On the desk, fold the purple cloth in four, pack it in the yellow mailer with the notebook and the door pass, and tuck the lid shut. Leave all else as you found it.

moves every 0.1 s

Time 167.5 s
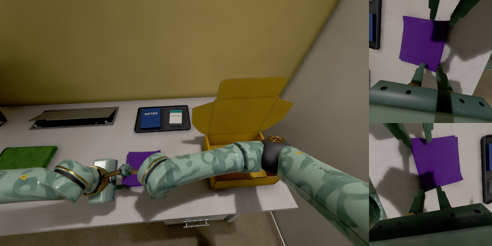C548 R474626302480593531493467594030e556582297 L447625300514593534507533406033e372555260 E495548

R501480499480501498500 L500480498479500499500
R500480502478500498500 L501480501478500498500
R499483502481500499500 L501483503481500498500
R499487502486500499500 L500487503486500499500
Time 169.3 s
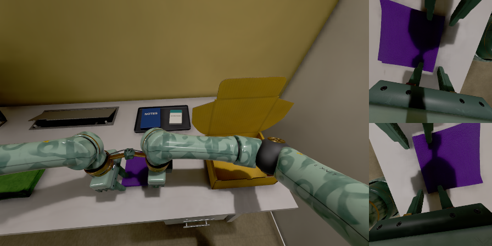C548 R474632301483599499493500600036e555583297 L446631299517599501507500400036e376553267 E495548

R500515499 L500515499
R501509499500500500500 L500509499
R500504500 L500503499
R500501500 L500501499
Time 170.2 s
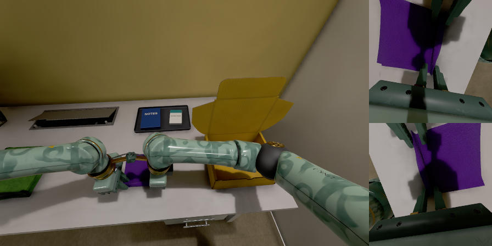C548 R474635301482598500492499600015e555585295 L447634299517599502508501400015e376555267 E495548

R502501499499500500493 L502501499499500500493
R502501500499500500493 L501501500499500500493
R502501500500500500495 L501501500
R502501500500500500495 L502501500500500500500
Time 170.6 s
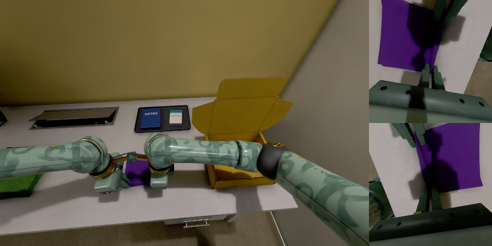C548 R474635301482598499492499600008e556585295 L447634299517599501507500400008e377555268 E495548

hold
R502501500 L502501500
R502500500 L502500500
R501494501 L501495500
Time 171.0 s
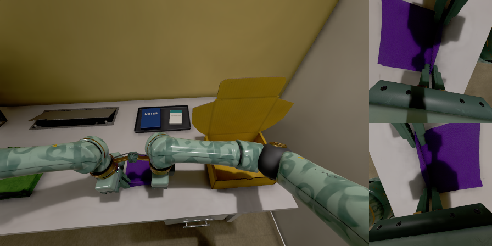C548 R475635301482598499492499600008e557585295 L448634299517599501508500400008e377555269 E495548

R501488501 L500489501
R500485501 L500485502500500500495
R500486501 L500485501
R500491501 L500491500
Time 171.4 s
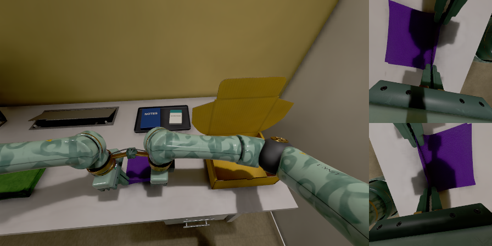C548 R475630302482598499492500600007e557582297 L448628299517599501508500400003e376553268 E495548

hold
R500499500 L500499500
hold
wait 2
R500489504501500500500 L500489504501500500500
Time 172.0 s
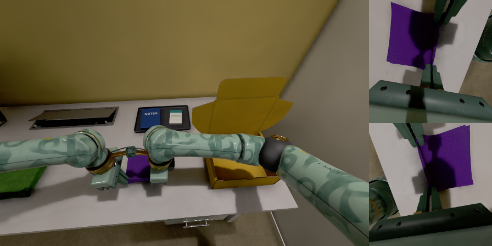C548 R475629302482598499492500600007e557582298 L448628300517599501508500400003e376552268 E495548

R499476508502501500500e497488508 L499477509502500500500
R498465512503501500500e496480511 L499466514503500500500
R499458516504500500500e496473515 L500458517504500500500
R502454519504500500500e499468516 L503453519504500501500e502473506
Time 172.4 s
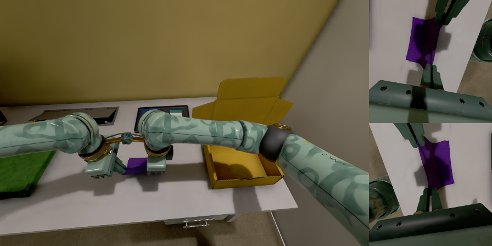C548 R474615307482598503493495600007e556573303 L448614305517598506508505400003e376545269 E495548

R506454520505500500500e503468514 L506454520505500501500e505474509
R512454522506500500500e508468512 L512455523506500500500e509476512
R517457523506500500500 L517457524506500500500
R520458523506500500500 L520458524506501501500
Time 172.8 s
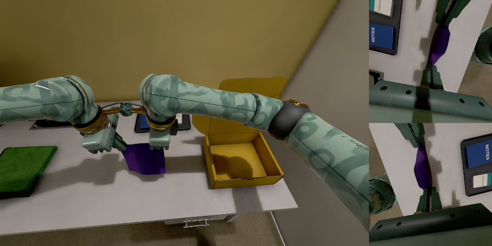C548 R479595317482598512493487599007e560559308 L452594315516598514508513401003e379534274 E495548

R522460521506500500500 L523461522506500501500
R527466517506500500500 L528466517506500500500
R534474510505500500500e531487499 L534473511506500500500
R542482503504500500500 L542482504505500500500
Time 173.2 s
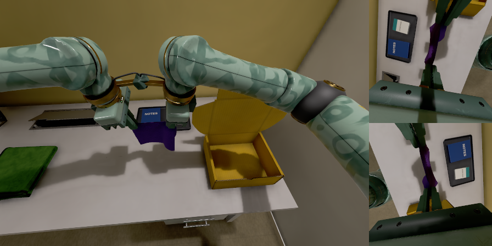C548 R489582324482596519493479598007e570550309 L462581322516597521507520402003e389525282 E495548

R548489499504500500500 L548489499504500500500
R551493497503500500500 L551493496504500500500
R551495496503500500500 L552494496504500500500
R551498498503500500500e547506477 L551496499504500500500
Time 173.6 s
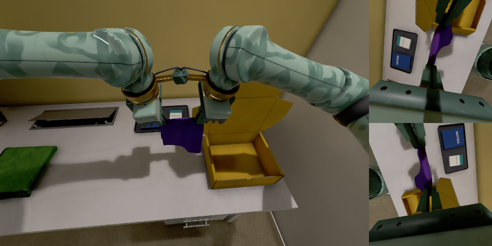C548 R513576323481595526493473596007e591548303 L486576322515595527507527404003e407519292 E495548

R552499501503500500500e546509473 L551498502504500500500
R552501504503500500500 L552500505504500499500
R551502506503500500500 L551500506504500499500
R552502507504500500500 L551501507504501500500
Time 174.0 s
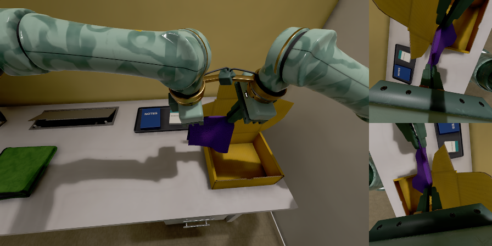C548 R535576325480593530493468594007e611551289 L509575323515594532507532405003e429517298 E495548

R551502506504500500500 L551502507505501500500
R546505508504500499500 L547505509505500500500
R539511511505500500500 L539510511506500500500
R529520515507501500500 L528520515507500500500
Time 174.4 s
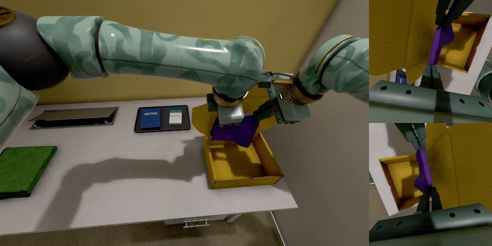C548 R555579329480591536493462592007e625552272 L529578327514591539506538408003e450520298 E495548

R520527517508501500500 L519528518508500500500
R512532517507500500500 L511533518508500500500
R507535515506500501500e501517488 L507536516507500500500
R504536508 L503537509
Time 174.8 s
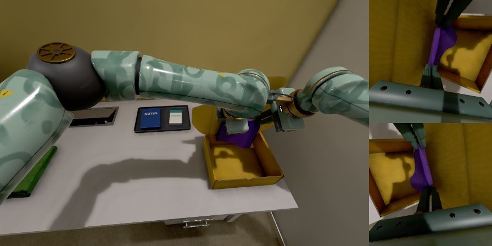C548 R562593336480587545494453588007e628557264 L536591334513587548507548412003e458530298 E495548

R501537500500500500500 L501538501500501499500
R500535491497500500500 L500536491496501499500
R500533483494500500500 L500534483493500500500
R501531476490500499500 L501531476491500499500
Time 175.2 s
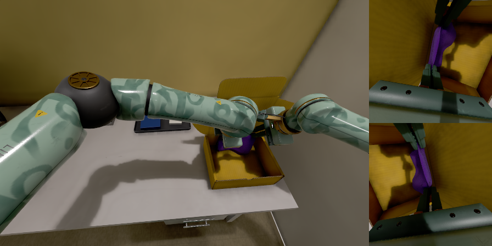C548 R563608333480588542494456590007e628562261 L537607331514589544506543410003e460540298 E495548

R502530471488500499500 L502530471489500499500
R502528469487500499500 L501528469487500499500
R502526468487500499500 L502525468487500499500
R502525467487500499500 L502525467486500499500
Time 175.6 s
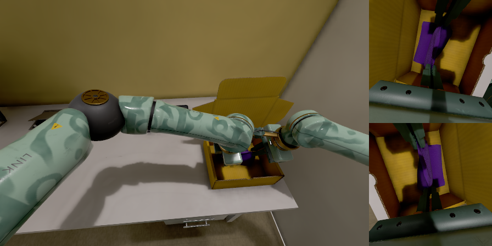C548 R564621320481595525493474596007e629562259 L537620319516595527507526404003e460548298 E495548

R502524468487500499500 L502524468487500499500
R502519474489500499500 L502519474489500499500e502512497
R502514482492500499500 L501514481492500499500
R501507490495500499500 L500507490495500500500
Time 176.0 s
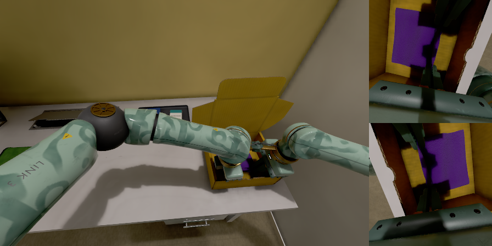C548 R565630309482598509493489599007e629564257 L538629307517598511507510401003e460554297 E495548

R500502496 L500502496
hold
hold
R500500500500500500513 L500499500500500500517
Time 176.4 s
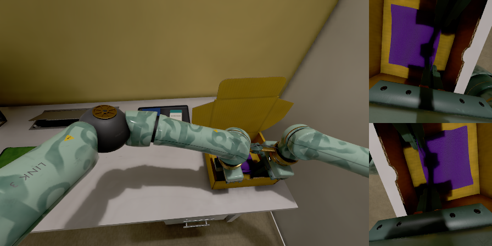C548 R565631308483598507493491599007e629564257 L538630307516598510507509401003e460554296 E495548

hold
hold
hold
R500497500 L499498500
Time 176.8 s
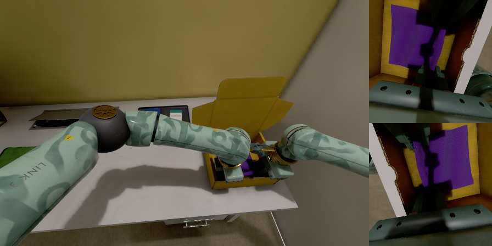C548 R565631308483598507493491599020e629564257 L538630307516598510507508401020e460554296 E495548

R500488500 L499488500
R500476500 L499476500
R500463501 L499463501
R502456502 L496456502501498499500
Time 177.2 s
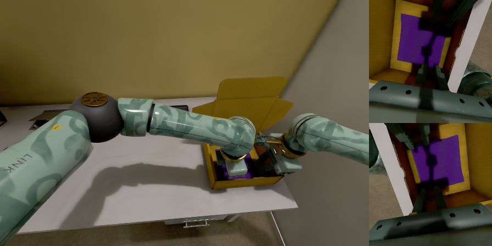C548 R565618309482598508493491599020e630560258 L538617307517598510508509401020e459548298 E495548

R507459503499499501500 L487458503501494498500
R513466503498499501525 L475467504500488496540
R521476504497500501500 L460479507500480494540
R527484505497500501500 L448488510501473492540
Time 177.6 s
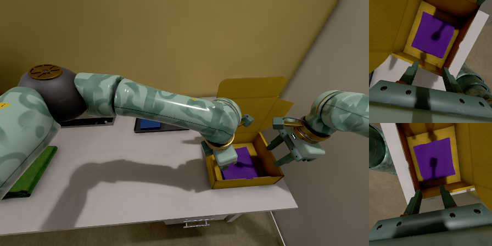C548 R571606310481598505493493600045e632551256 L527606309520597514526509404060e445537301 E495548

R531489505497500501500 L442493510501470491540
R532491505496500501500 L439495511500469490533
R529492505496500501500 L439497513500468491500
R523493504 L440500516501468493500
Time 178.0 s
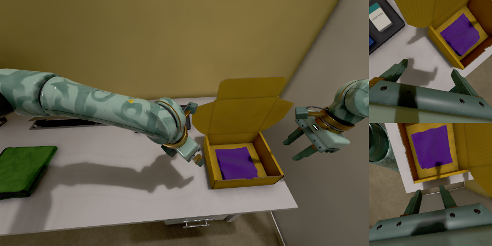C548 R585602312479598500493499600045e635545251 L499603315525593528571502430110e418533298 E495548

R516496502499500500500 L442502521501468496500
R508498501499500500500 L443505526500468499500
L444507530500467500500
L448508533500469500500
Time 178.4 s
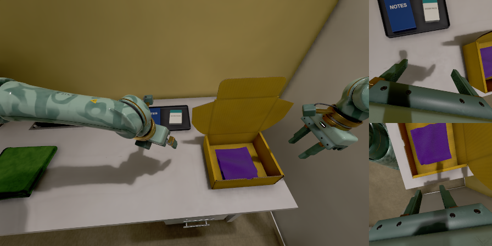C548 R589601313479598499493500600045e635543250 L474605327512592538596499471110e401533292 E495548

L457509538500474501500
L467511544500480501500
R501500500 L479512551500486501500
L485513557500489501500
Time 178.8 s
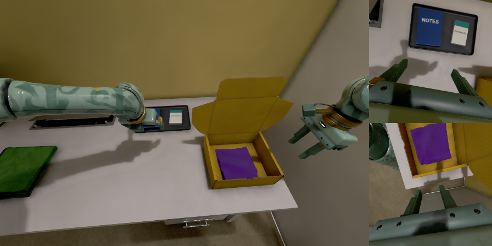C548 R589601313479598499493500600045e635543250 L462609345501592539600500497110e400536291 E495548

L489513558500491500500
L490512556500492500500
L492510545501494500500
L495507533501496500500
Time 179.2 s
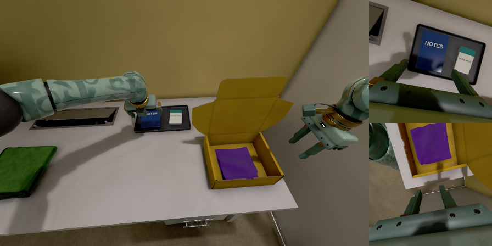C548 R589601313479598499493500600045e635543250 L457614370496592538599500511110e412543296 E495548

L498503518501498500500
hold
hold
L501500500
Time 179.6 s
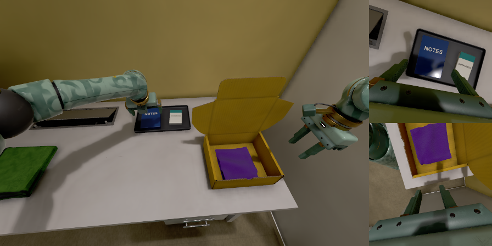C548 R589601313479598499493500600045e635543250 L457614373496592539599500512110e415545297 E495548

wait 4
L500499499
hold
hold
hold
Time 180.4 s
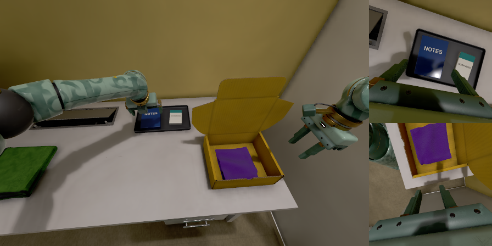C548 R589601313479598499493500600045e635543250 L457614373496592539599500512110e415545297 E495548

L501508503e506502502
L501517506500501500500
L501524508
L501527509500501501500
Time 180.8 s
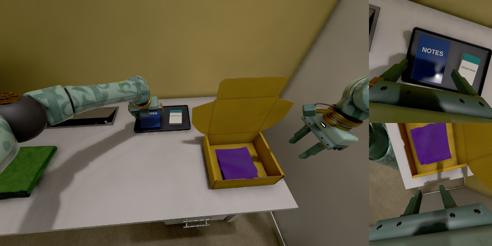C548 R589601313479598499493500600045e635543250 L457622376496592539599500511110e419549298 E495548

L500525508
L500521506
L500514504
L500508502
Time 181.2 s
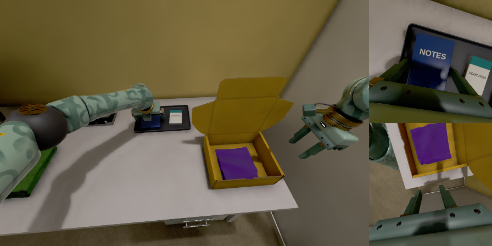C548 R589601313479598499493500600045e635543250 L458630379495592539599501510110e426556298 E495548

L499504501
L500502500500500499479
hold
L500500500
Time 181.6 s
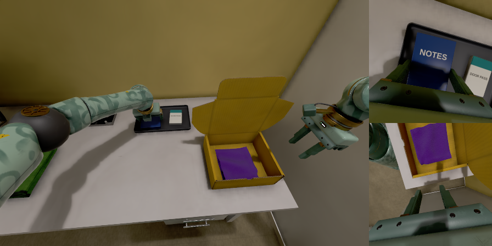C548 R589601313479598499493500600045e635543250 L458631379496592539599500510094e426557298 E495548

hold
hold
L500500500500500500492
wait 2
L500491497
L500481493500501500500
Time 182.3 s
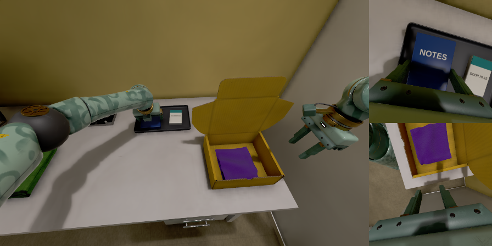C548 R589601313479598499493500600045e635543250 L458630378496592539599500510095e426556298 E495548

L502472486500502500500
L505469476500503500500e472473497
L508471463500506500500e468471494
L511476453500508500500
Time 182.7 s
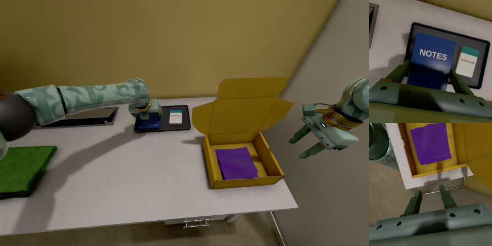C548 R589601313479598499493500600045e635543250 L460619368498592539600500505095e413545297 E495548

L512479446500509500500
L513481443499510500500
L514481443499511500500
L516482444500512500500
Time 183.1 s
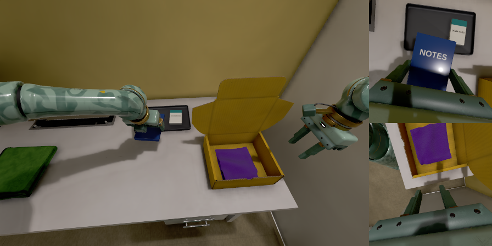C548 R589601313479598499493500600045e635543250 L465611344504592540599500490095e402538292 E495548

L520484449500515500500e492486495
L526486454499519500500e499488499
L533489460499524500500e506494503
L538491465499528500500e511498506
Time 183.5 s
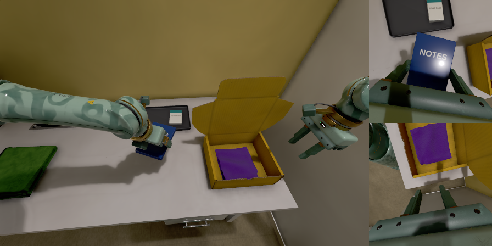C548 R589601313479598499493500600045e635543250 L476605324514592537593501462095e400533291 E495548

L542493469499529500500e516500509
L545494473500530499500e523502511
L549496483500528499500
L554498493500526499500
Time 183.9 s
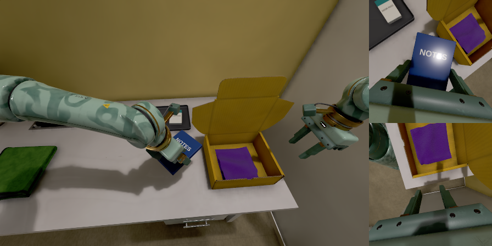C548 R589601313479598499493500600045e635543250 L495603313528592527568501427095e410533296 E495548

L558500501500525499500
L560502506500524499500
L560502508500523499500
L561502508500522499500
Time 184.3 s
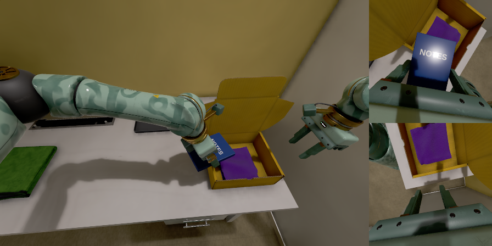C548 R589601313479598499493500600045e635543250 L521604315536592514537500407095e431539301 E495548

L557505508501521499500
L550511507501519499500
L538521506500513499500
L525530505500507499500
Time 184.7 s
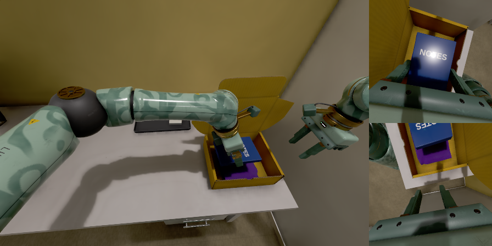C548 R589601313479598499493500600045e635543250 L543609317538592503510499400095e452548299 E495548

L515536504501503499500
L508538502
L504534501
L502528501
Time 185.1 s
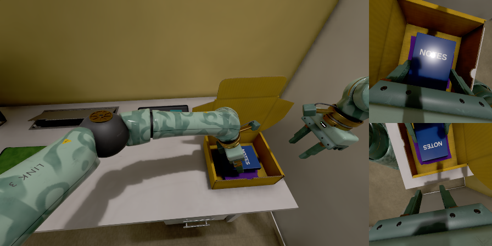C548 R589601313479598499493500600045e635543250 L548625319539592503506500400095e459559295 E495548

L500518500
L499511500
L499506500
hold
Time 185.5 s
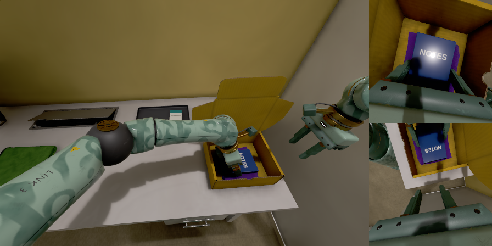C548 R589601313479598499493500600045e635543250 L548631319539592503507500400095e460563294 E495548

hold
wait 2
L500500500500500500515
hold
hold
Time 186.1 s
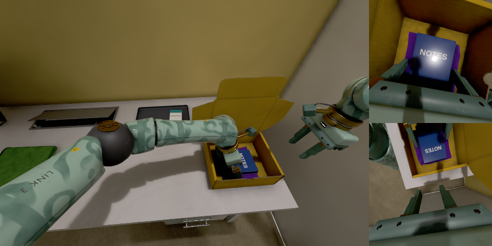C548 R589601313479598499493500600045e635543250 L548631319539592503507500400110e460563294 E495548

hold
L498493500
L496481500
L493468501e488478509
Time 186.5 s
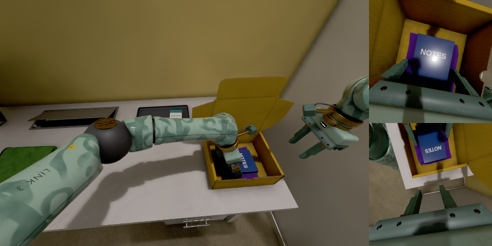C548 R589601313479598499493500600045e635543250 L547627319539592503507500400110e459561295 E495548

L490458501e485471511
L483455500500497500500
L475461499501492499500
L464472497501485498476
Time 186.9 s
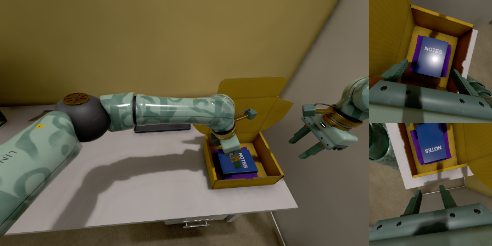C548 R589601313479598499493500600045e635543250 L540610319539592506513501401110e448548300 E495548

L452482496501479497500
L445489495502475496500
L442492494502473496500
L441494494502472496500
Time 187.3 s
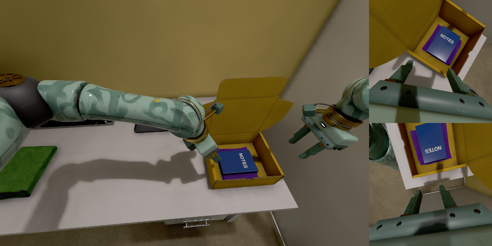C548 R589601313479598499493500600045e635543250 L517604317540589523547502412086e425540300 E495548

L441495496502472496500
L445497503501471496500
L451501513501470498500
L459505524501469499500
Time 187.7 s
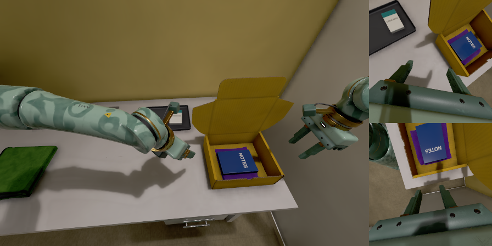C548 R589601313479598499493500600045e635543250 L494603319531586541579500439086e407538295 E495548

L466507534500469500500
L475510542500472501500
L486511546500477501500
L496512549500483500500
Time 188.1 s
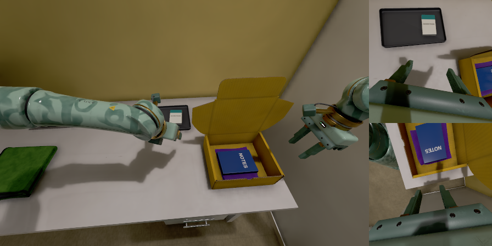C548 R589601313479598499493500600045e635543250 L483606337512586550597500477086e408540295 E495548

L505512553500488500500
L510513555500490500500
L512512555500491500500e542512510
L511511547501493500500e540511507
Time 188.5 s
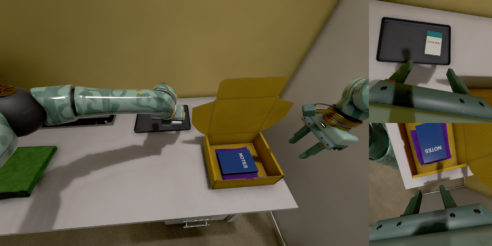C548 R589601313479598499493500600045e635543250 L486612361503586550600500493086e423546299 E495548

L509508537501495500500
L506505524501497500500
L503502510
L501501502501500500500
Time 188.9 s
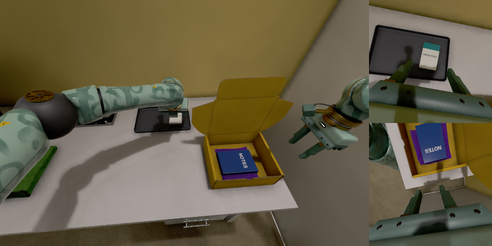C548 R589601313479598499493500600045e635543250 L489614372500586551600500499086e434549300 E495548

hold
hold
L500507506501500500500
L499516512
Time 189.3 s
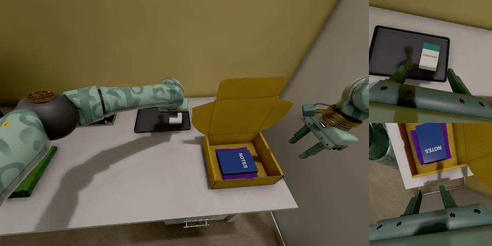C548 R589601313479598499493500600045e635543250 L489616373500585552600500499086e435550300 E495548

L500524516502500500500
L499526518503500500500
L499525514
L500521509
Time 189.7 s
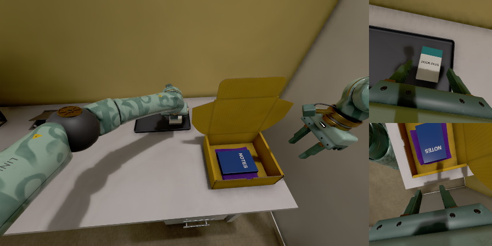C548 R589601313479598499493500600045e635543250 L489626380500584554600500499086e443558298 E495548

L500515505
L500509502
L500504501
L500501501500500500471
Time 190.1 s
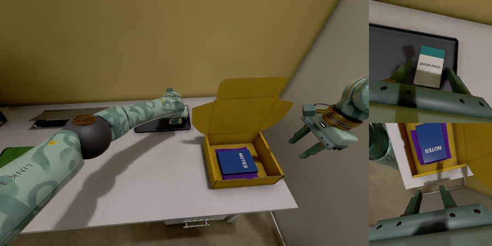C548 R589601313479598499493500600045e635543250 L489631382500584554600500499086e448562297 E495548

L500501500
L500501500
hold
hold
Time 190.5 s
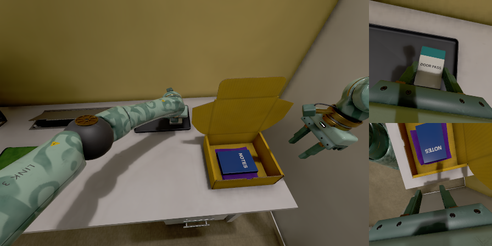C548 R589601313479598499493500600045e635543250 L489631383500584554600500499061e449562297 E495548

L500491497500500500493
L500480493500500500504
L498471484500501500500e467477508
L497469472500502499500e459473507
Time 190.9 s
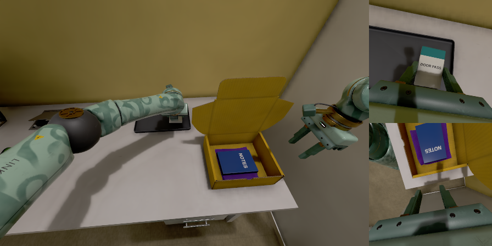C548 R589601313479598499493500600045e635543250 L489624379501584555600500498061e440557299 E495548

L494472458500504500500e453474502
L492477448500505500500e453478498
L490480443500506500500e457481495
L490482441499506500500e461483492
